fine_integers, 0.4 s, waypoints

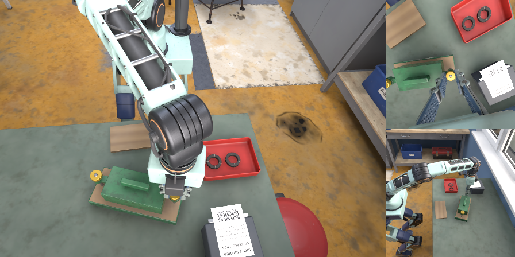R 621 46 113, 0 0 -100, 21 98 0, 25. Base. Camera 798 14 660, -53 15 -84, 13 99 9
62071,4557,11251,3338,31216,21,2492,0,0,0

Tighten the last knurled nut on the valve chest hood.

62044,4670,11197,14100,28045,12,12,-8,2,-1
